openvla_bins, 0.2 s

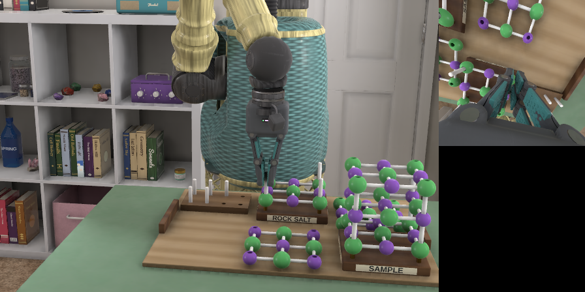R 94 57 1219, 0 96 27, -99 -4 13, 7. Camera 490, 1 -96 -27

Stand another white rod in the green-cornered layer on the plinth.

127 134 130 128 128 128 0
